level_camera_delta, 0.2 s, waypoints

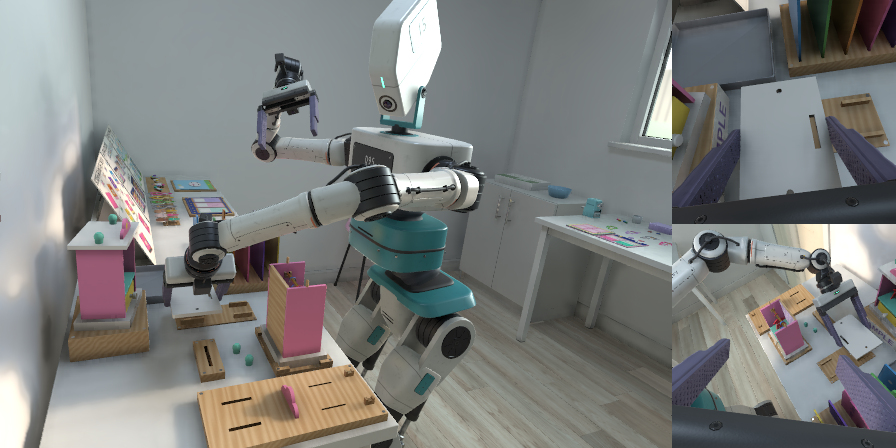R -110 127 1142, 11 64 -76, -92 35 16, 128. L -274 472 913, -28 74 61, 91 0 41, 99. Base. Camera 1305, 3 29 96, 100 -9 0

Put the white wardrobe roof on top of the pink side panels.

R500500500500500500500 L523467464500500500486 B500500500
